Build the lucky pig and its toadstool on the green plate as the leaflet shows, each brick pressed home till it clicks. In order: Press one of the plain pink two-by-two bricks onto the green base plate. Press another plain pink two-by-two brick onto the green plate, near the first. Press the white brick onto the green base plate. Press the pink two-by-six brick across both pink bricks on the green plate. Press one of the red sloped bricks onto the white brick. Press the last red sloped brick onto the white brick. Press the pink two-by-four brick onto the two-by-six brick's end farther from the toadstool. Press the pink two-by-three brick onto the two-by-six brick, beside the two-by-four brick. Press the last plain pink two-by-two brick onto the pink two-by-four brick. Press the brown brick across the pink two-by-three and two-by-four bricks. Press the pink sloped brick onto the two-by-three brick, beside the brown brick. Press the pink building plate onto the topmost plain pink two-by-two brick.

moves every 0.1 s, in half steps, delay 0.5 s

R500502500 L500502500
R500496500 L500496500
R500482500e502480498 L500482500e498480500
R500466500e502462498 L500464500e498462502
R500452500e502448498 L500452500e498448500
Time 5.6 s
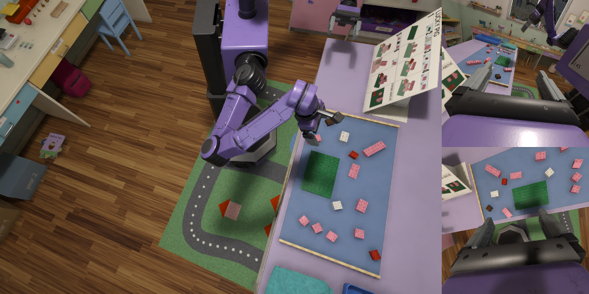C567 R560692337543590493462511408094e471692322 L602701451471507404404490528094e566648547

R498448500e504446498 L500450500e498448502
R500454500e500450500 L500454500e500450500
R500470500e498460502 L500468500e502460500
hold
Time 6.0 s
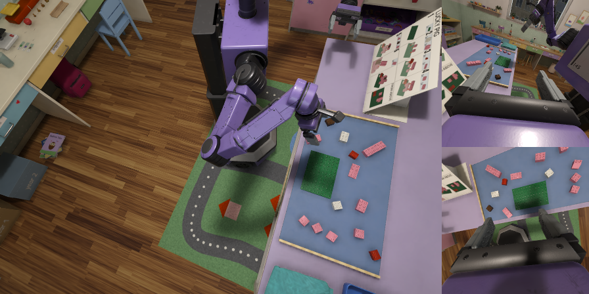C567 R560690337543590493462511408094e471691322 L602699451471507404404490528094e565647547

hold
R500502500
hold
hold
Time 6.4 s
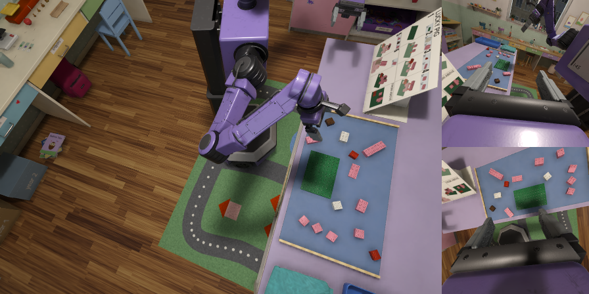C567 R560680337543590493462511408094e471682322 L602690451471507404404490528094e565638547

B500500499
B500500495
B500500488
B500500481
B500500474
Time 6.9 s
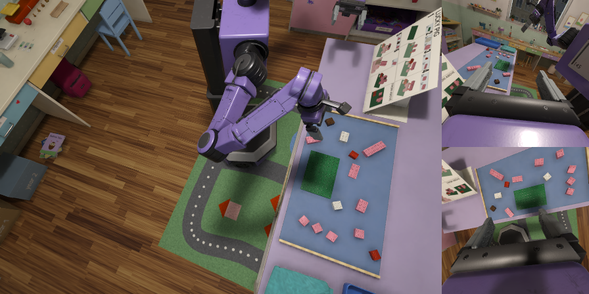C567 R560680337543590494462511408094e471680322 L602689451471507404404490528094e566636547

B500500468
B500500462
R498502500 B500500457
L500502498 B500500451
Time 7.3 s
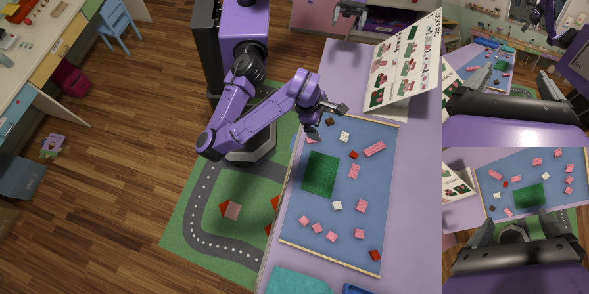C567 R557679336543590492460511409094e469680322 L602689449469507405405490530094e567636546

B500500446
R498502498 L498502498 B500500440
B500500436
B500500431
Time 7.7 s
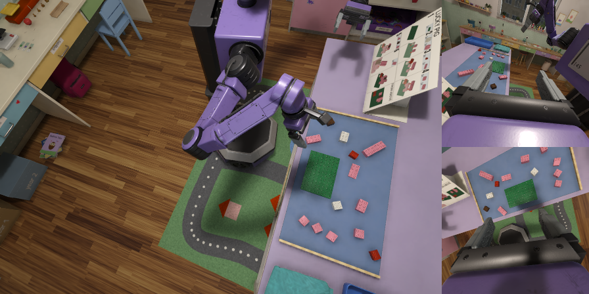C567 R546680330542590488452511413094e457680325 L601689438460507409409490539094e575636539

B500500428
B500500424
B500500421
B500500418
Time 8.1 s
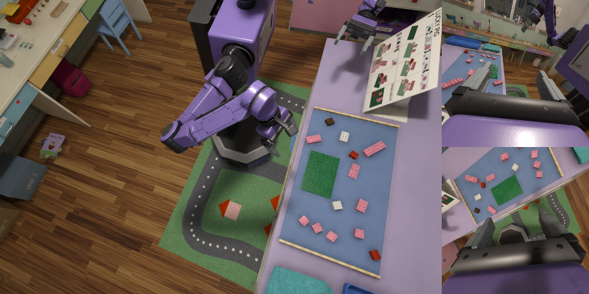C567 R525679322539590482438511422094e438680332 L598689419446507416416490554094e589636524

B500500416
B500500414
R498502502 B500500413
L500502500 B500500412
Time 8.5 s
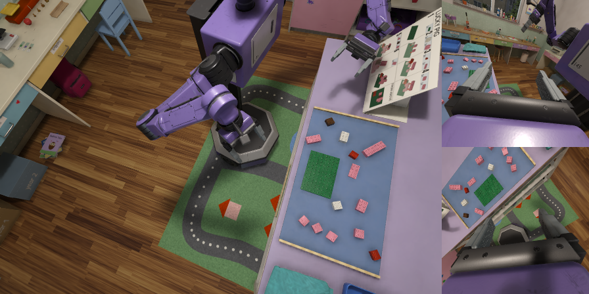C567 R497679318534590474423511438094e415680345 L589689397429507430430490571094e602636502

B500500412
R500502500 B500500413
B500500414
B500500415
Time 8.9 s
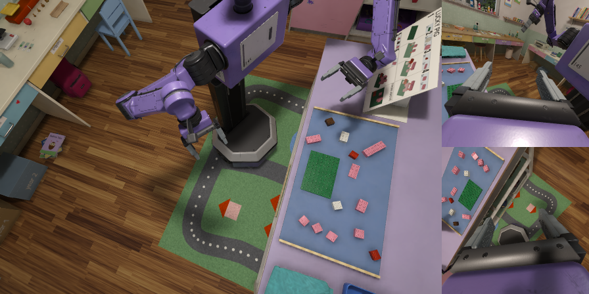C567 R464679320527590466410511459094e392680367 L573689374414507450449490586094e612636473

B500500417
B500500419
B500500422
B500500426
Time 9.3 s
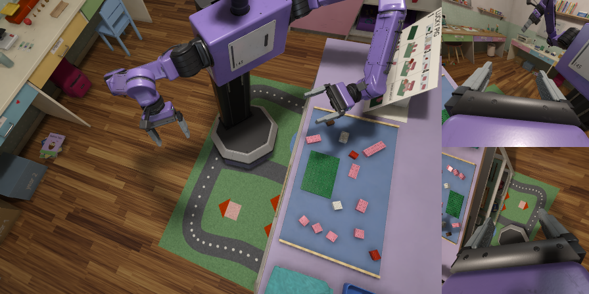C567 R432680331517590460402511483094e374680395 L551689356404507474473490596094e614636441

B500500430
B500500434
B500500438
B500500443
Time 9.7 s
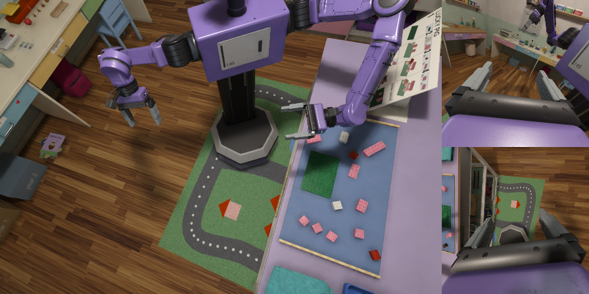C567 R405680349507590457401511507094e364680425 L527689344400507498497490599094e608636411

B500500448
R502502498 B500500454
L502502500 B500500460
B500500466
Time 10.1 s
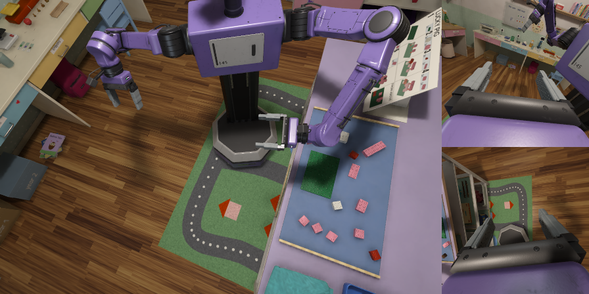C567 R387679368498590457404511527094e362680452 L504689339402507518517490598094e597636387

B500500472
L502502500 B500500479
B500500485
R502502498 B500500492
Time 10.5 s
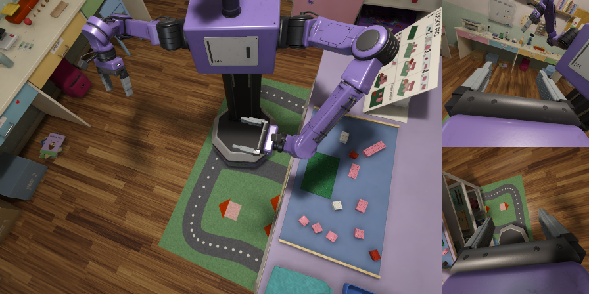C567 R376679384492590457410511541094e364680472 L488689338406507532532490594094e586636371

L502502500 B502500497
B508500500
B518500501
B530500501
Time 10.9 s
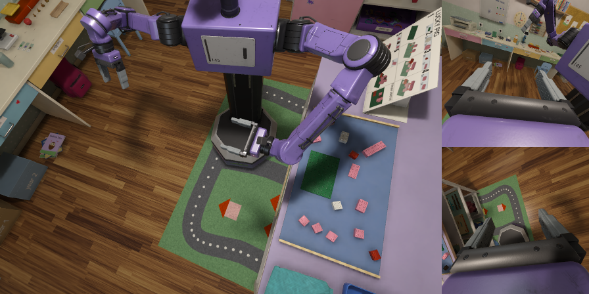C567 R371679393489590458413511548094e366680483 L480689338408507539539490592094e579636363

B540500501
B548500501
B555500501
B561500501
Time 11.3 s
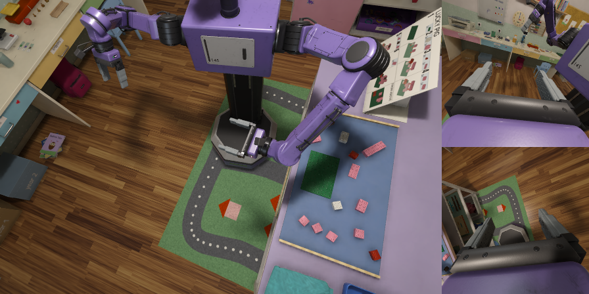C567 R371679393488590458413511549094e367680483 L478689337409507540540491591094e578636361

B566500501
B568500501
B570500501
B569500501
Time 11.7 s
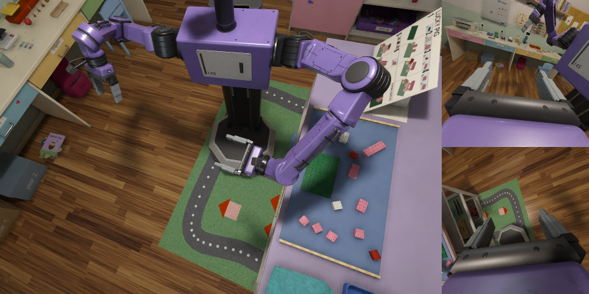C567 R367679375488590458413511549094e363680468 L475689319409507540539490591094e575636346

B567500501
B563500500
B557500500
B550500500
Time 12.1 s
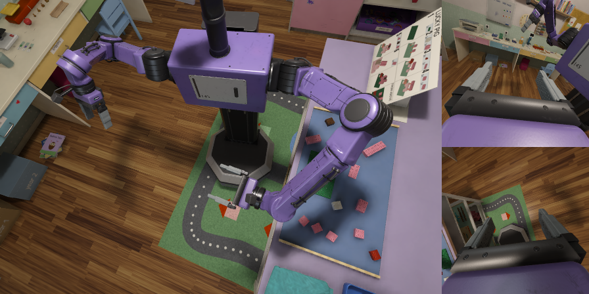C567 R362679347488590458413511548094e358680441 L469689292409507540539490592094e570636319

B542500501
B533500501
B523500500
B513500500
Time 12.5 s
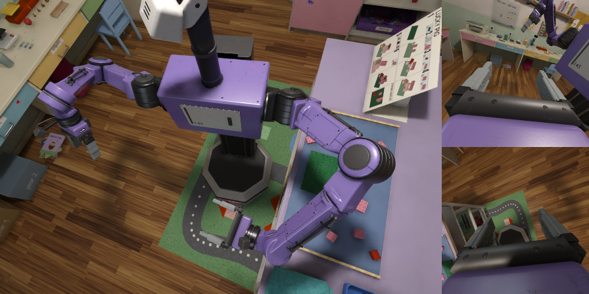C567 R356680319488590458413511548094e352680412 L464689264409507540539490592094e564636292

B504500502
B500500507
B499500514
B500500522
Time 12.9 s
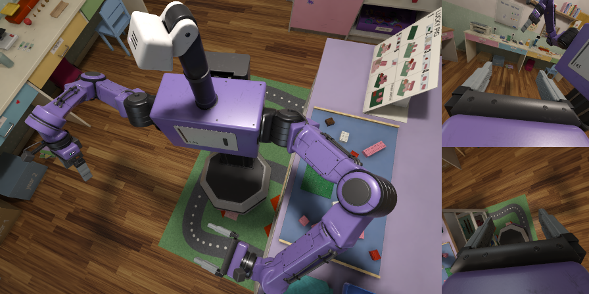C567 R353680302489590458413511548094e348680394 L461689247408507540539490592094e561636274

L502504496 B500500530
B500500538
R502502498 B500500544
B500500551
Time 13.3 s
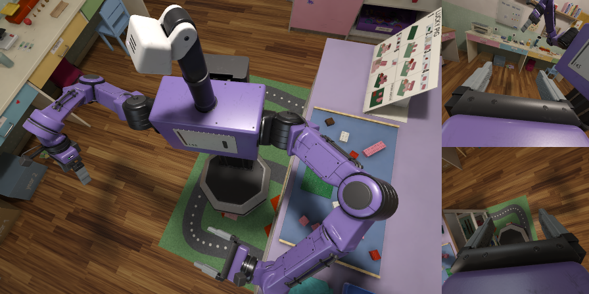C567 R353679300489590458412511547094e347680390 L462689246408507539538490592094e561636271

R502502500 B500500557
L502502500 B500500562
B500500567
B500500572
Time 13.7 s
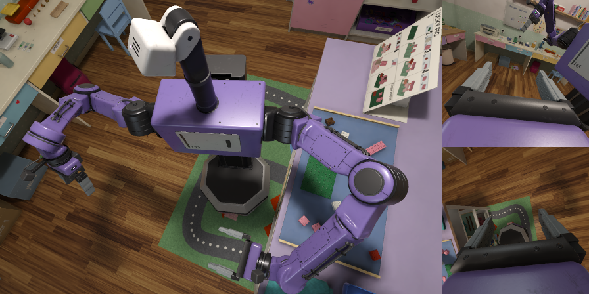C567 R358680290492590457409511540094e345680380 L471689245405507531530490595094e567636279

R502502500 L502502500 B500500577
B500500579
B500500582
B500500584
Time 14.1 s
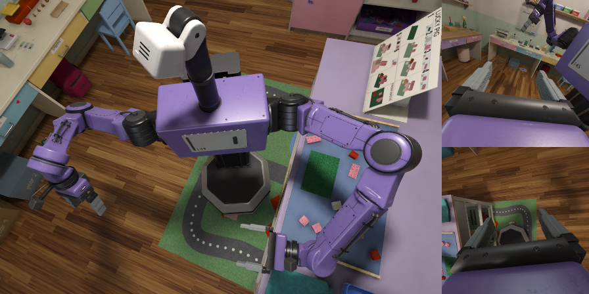C567 R371680273499590457404511525094e343680359 L489689247401507515515490598094e579636296

R500502500 B500500586
B500500586
B500500586
L500502502 B500500586
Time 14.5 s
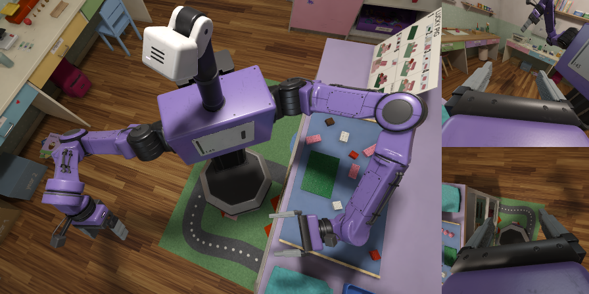C567 R392680252509590458401511503094e346679330 L513689253400507493493490599094e590636321

B500500585
B500500582
B500500579
B500500575
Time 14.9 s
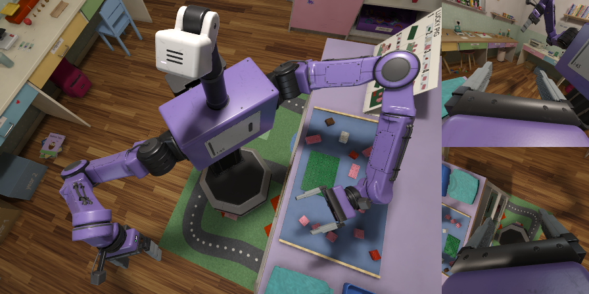C567 R424680234520590462404511475094e356679299 L540689269406507466465490593094e595636351

B500500571
B500500566
R498502500 B500500561
B500500555
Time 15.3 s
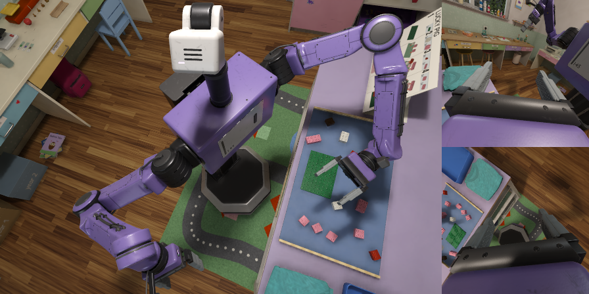C567 R452680227528590467412511455094e374679273 L558689286416507446446490583094e592636382

B500500549
L498502498 B500500542
R498502500 B500500535
B500500528
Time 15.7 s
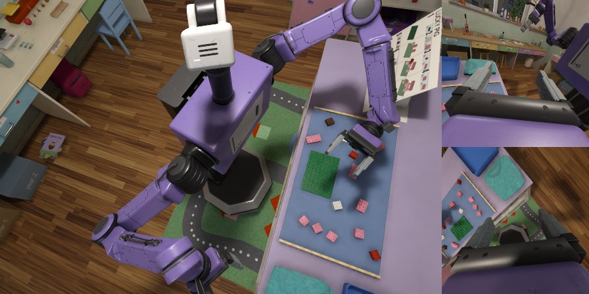C567 R480680226535590474423511437094e394679254 L571689306429507430429490570094e584636407

B500500521
L500502498 B500500513
R498502498
hold
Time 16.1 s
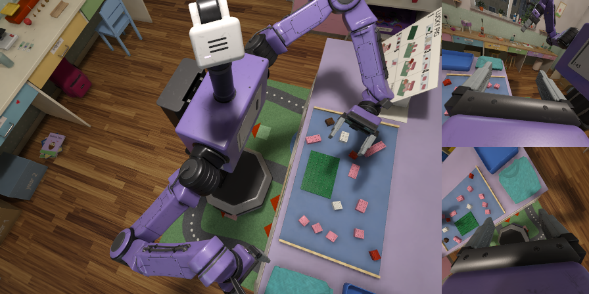C567 R501679229538590480434511426094e410679244 L577689323442507419419490558094e576636423

hold
hold
hold
L500502500
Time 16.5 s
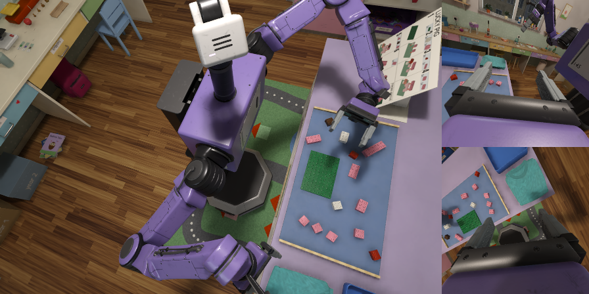C567 R507679231539590482438511422094e417680240 L579689328446507416416490553094e571636430

hold
hold
hold
R506506508506502498500
R518510520516506496500
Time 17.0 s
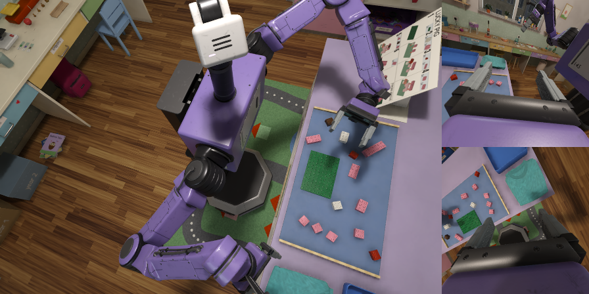C567 R507679230539590482438511422094e417680240 L579689328446507416416490553094e571636430

R529518537530512495500
R541522553544518493500e520498482
R550526571558526495500e527498477
R558524587570534500500e535494471
R562524603582542506500e537490471
R561518615594548516500e543490469
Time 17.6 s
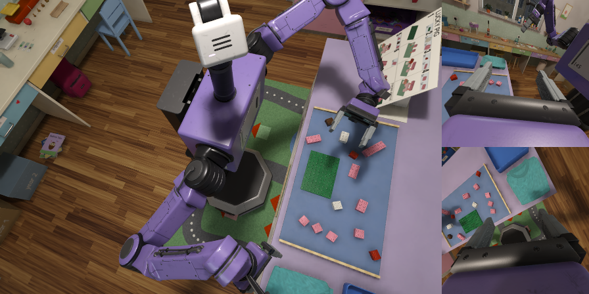C567 R508680232540590485437515423094e418679240 L579689328446507416416490553094e571636430

R561514625603556528500e547490469
R559506627609564545500e547482469
R559500625613570563500e549478469
R559496617614574579500e555478471
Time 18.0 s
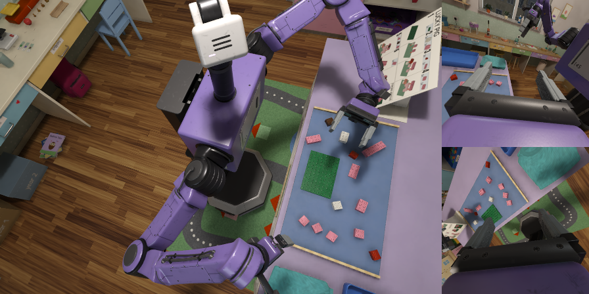C567 R517684243542590509428539443094e422679236 L579689328446507416416490553094e571636430

R562496605614576597500e557480471
R564502591610580611500
R570512574605580622500
R575524556601582632500
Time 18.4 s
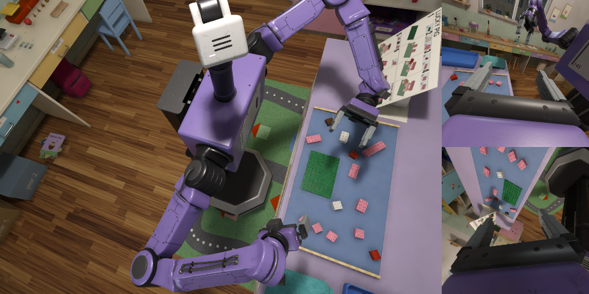C567 R527687262539581543412547491094e430676230 L579689328446507416416490553094e571636430

R577540536595582636500
R578560516589582638500e548470489 Le500498500
R574578496581582636500e544468491
R567594478573584630500e540462495
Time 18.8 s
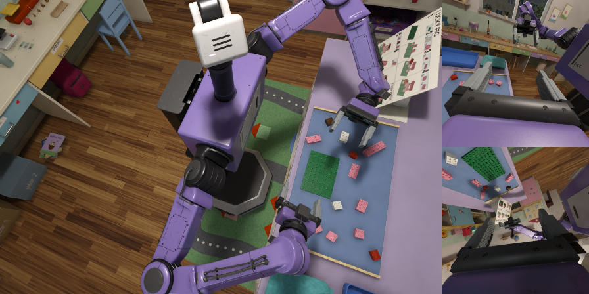C567 R539686285532552579419472552094e440672225 L579689328446507416416490553094e571636430

R555606463567584622500e536464497
R543612453559582611500e534468499
R531612445552580599500
R519608438542574585500
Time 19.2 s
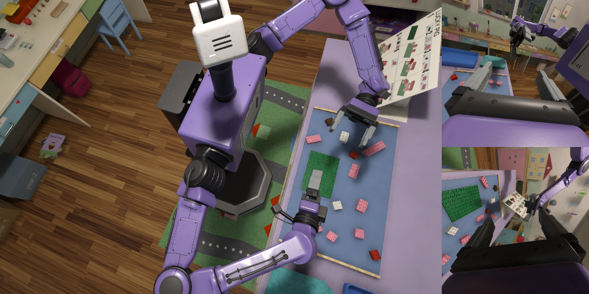C567 R553692293541531586503406533094e451667222 L579689328446507416416490553094e571636430

R509598438534568571500
R501584442527558559500
R497568452521548544500
R495550462513536532500
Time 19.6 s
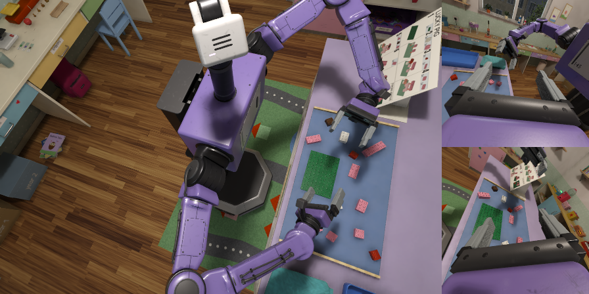C567 R563710288558535574572436473094e458660221 L579689328446507416416490553094e571636430

R495532476508522518500
R498516488502510510500
R500506498
hold
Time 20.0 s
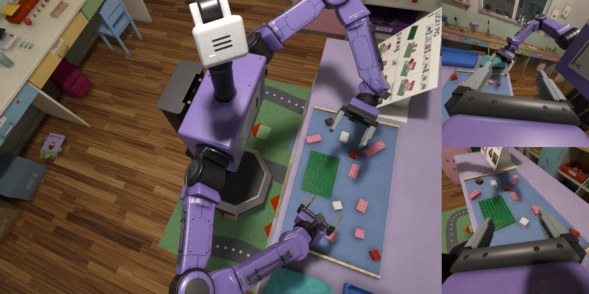C567 R566727277566549557570485431094e463656221 L579689328446507416416490553094e571636430

hold
hold
hold
R500504500
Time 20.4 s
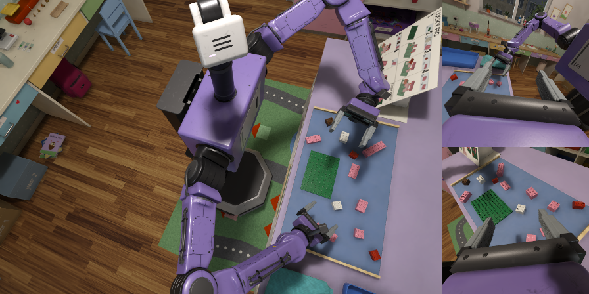C567 R565734272567555549559500419094e465654222 L579689328446507416416490553094e571636430

R500504502
hold
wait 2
R510488496500508500500
R524474491500516502485
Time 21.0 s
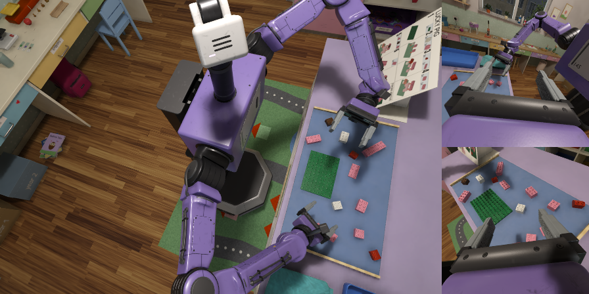C567 R565734272567556548559500419094e465654222 L579689328446507416416490553094e571636430

R542472483498526502500
R557482477498534504484
R567492476498540506500
R569498474498542506485e562482509
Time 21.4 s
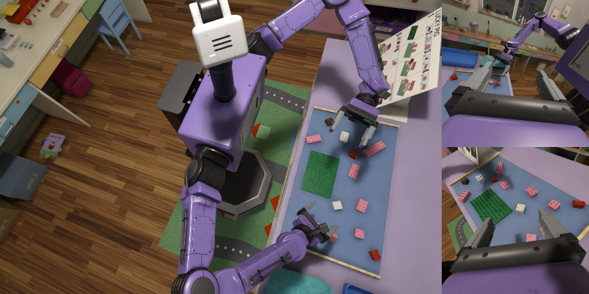C567 R565734272567556548558500419094e465654222 L579689328446507416416490553094e571636430

R569502472498542506500e568480514
R567502472498542506500
R567502472498542506500
R567502474498542506500
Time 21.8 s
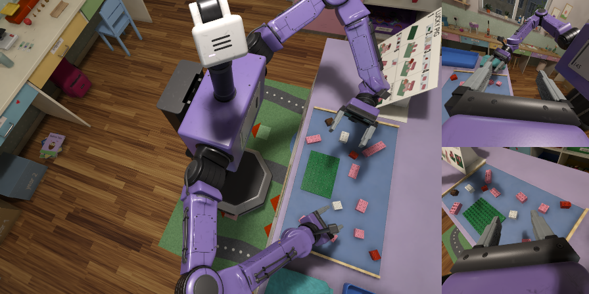C567 R573730269573558536544500410063e468651222 L579689328446507416416490553094e571636430

R567504474500542506500
R567508474500542506500
R565532473500542506500
R559560475500538506500
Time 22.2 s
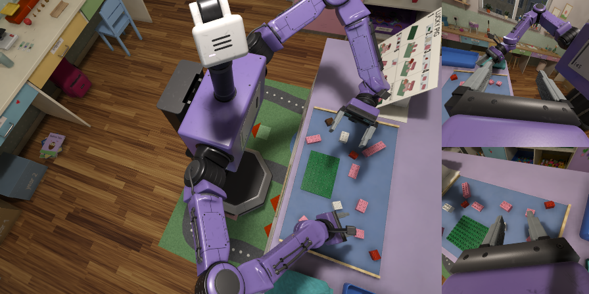C567 R585730264577562515519501402048e480648225 L579689328446507416416490553094e571636430

R544590481500530504500
R530606487500520502500
R514596492 L500502500
R504572496
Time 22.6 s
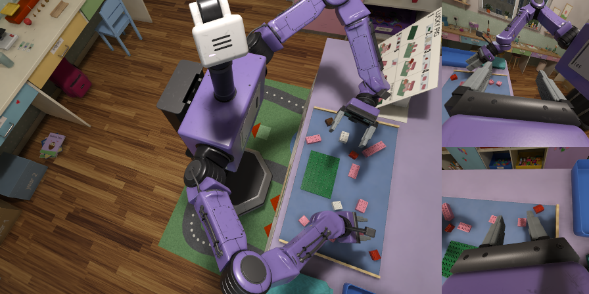C567 R598730259576565495493501400048e494644230 L579689328446507416416490553094e571636430

R500538500
hold
hold
hold
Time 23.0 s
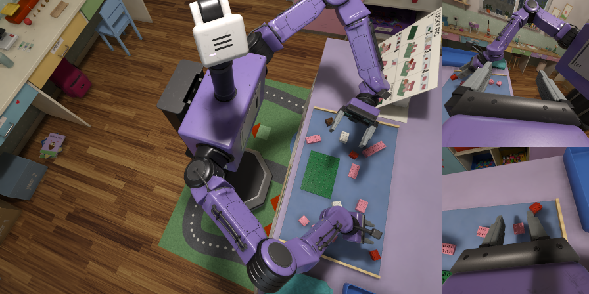C567 R606746255572567482475500403048e509652236 L579689328446507416416490553094e571636430

hold
hold
hold
R500518500
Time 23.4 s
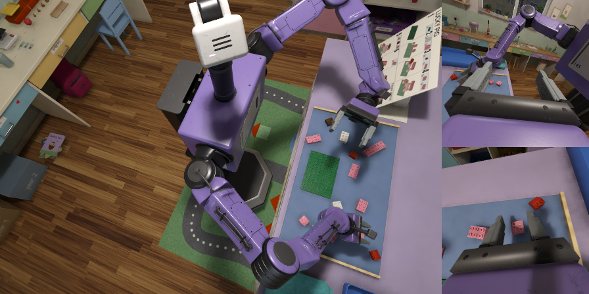C567 R606752255572567481475500403048e512659237 L579689328446507416416490553094e571636430

R500534502
R500548502
R502548502
R500540500
R500528502
R498516500
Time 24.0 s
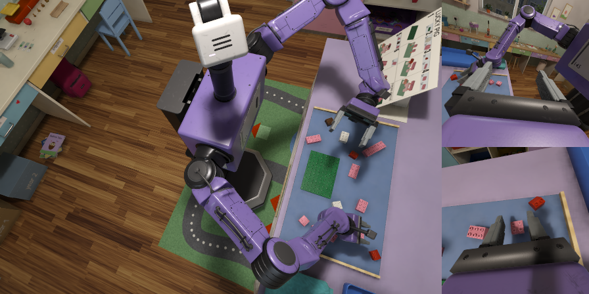C567 R606754255572567481475500403048e512660237 L579689328446507416416490553094e571636430

hold
hold
R500502500500500500460
R500502500500500500460
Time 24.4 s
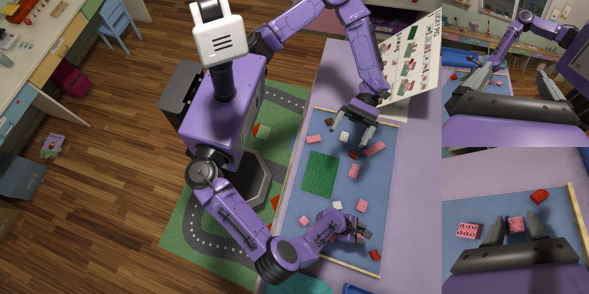C567 R606762255572567481475500403048e514666238 L579689328446507416416490553094e571636430

R500502500500500500463
hold
R500498500
R498480502e498472500
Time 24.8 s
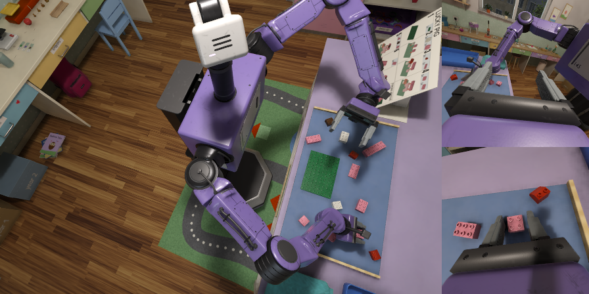C567 R606763256572567481475500403048e514667238 L579689328446507416416490553094e571636430

R496458510
R483446540500502500500
R470448571500504502500
R460464597500506502500
R456482605500508500500
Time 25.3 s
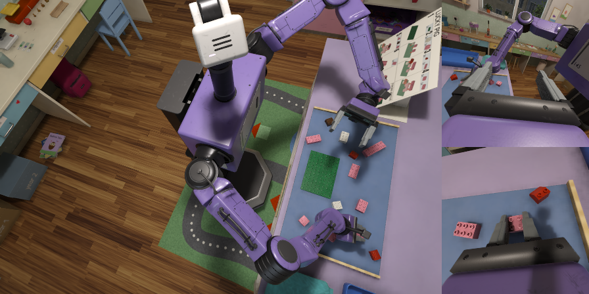C567 R606762256572567481475500403030e514667238 L579689328446507416416490553094e571636430

R453496611500508500500
R451502611500508500500
R451504611500506500500
R451506611500506500500
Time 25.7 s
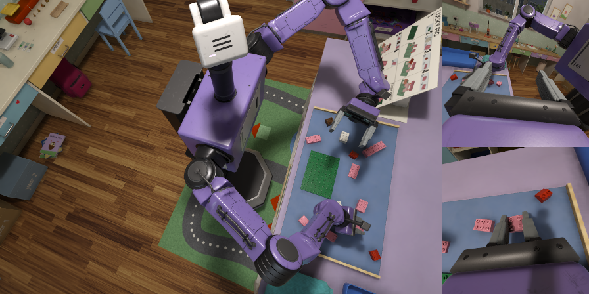C567 R603753264572567481473500404030e514660239 L579689328446507416416490553094e571636430

R453510611500506500500
R454516605500508500500
R464526581e540516571
R479532550e527518551
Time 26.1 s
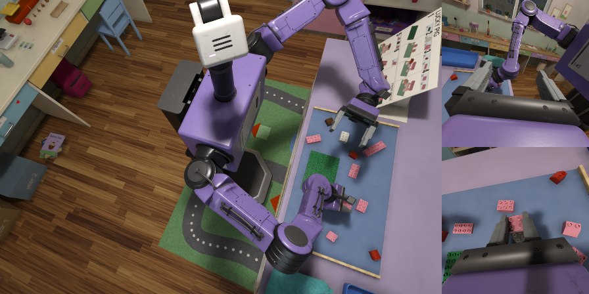C567 R594752284571567477469500405030e520657246 L579689328446507416416490553094e571636430

R491532522e513516524
R496526506
R498516500
hold
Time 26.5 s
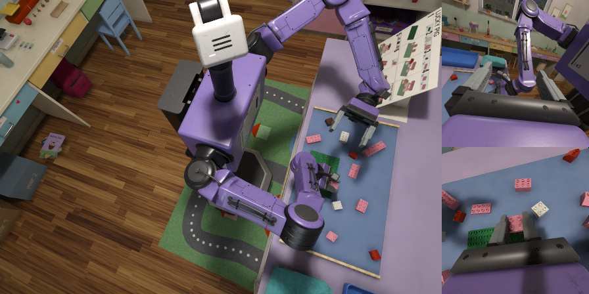C567 R585753303570567474465500406030e529659258 L579689328446507416416490553094e571636430

hold
hold
hold
hold
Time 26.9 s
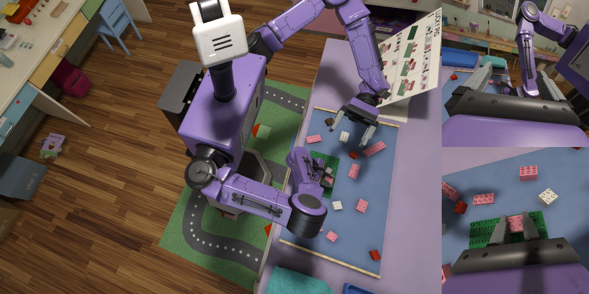C567 R583758308570567474464500407030e533662265 L579689328446507416416490553094e571636430

R502502498
hold
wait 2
R498504500
R498508500
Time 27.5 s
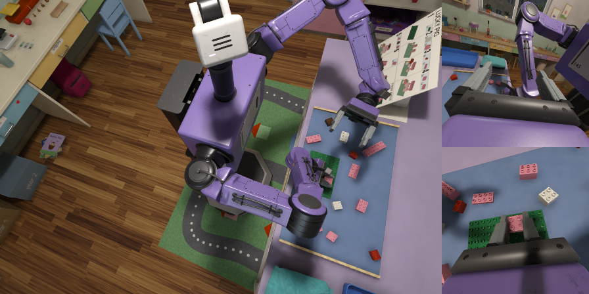C567 R583759308570567474464501407030e533663265 L579689328446507416416490553094e571636430

R498512500
R500514500
R500516500500500502500
R500518500
R498520500500500504500
